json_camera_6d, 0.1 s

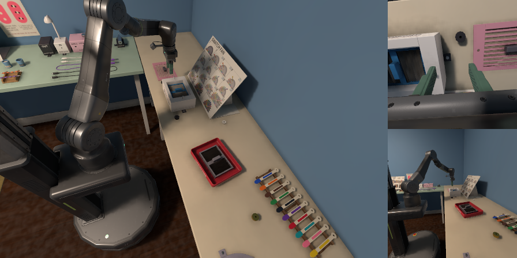R -146 -365 1084, -7 63 78, -33 -75 58, 57. Base. Camera 749, 7 -62 -78
{"arm": {"position": [-0.146, -0.365, 1.084], "rotation": [-0.942, 0.214, -0.258, -0.328, -0.748, 0.577], "gripper": 0.057}, "base": [0.000, 0.000, 0.000]}

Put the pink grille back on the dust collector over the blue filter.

{"arm": {"position": [-0.167, -0.399, 1.112], "rotation": [-0.942, 0.214, -0.257, -0.327, -0.751, 0.573], "gripper": 0.057}, "base": [0.000, 0.000, 0.000]}
